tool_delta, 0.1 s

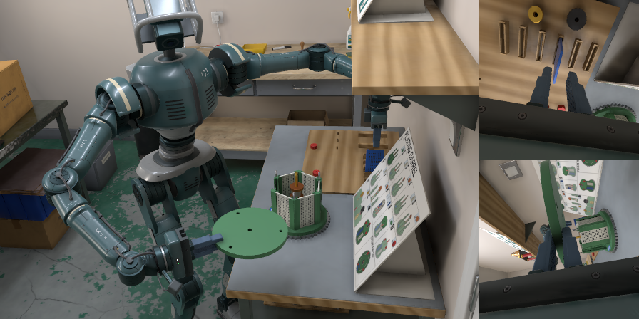R -113 720 858, 92 2 38, -2 100 0, 12. L 392 755 1357, 0 100 0, -21 0 -98, 22. Base. Camera 905, -4 50 86, 100 8 0

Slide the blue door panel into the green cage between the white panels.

R500499500501500500489 L499499506500500500500
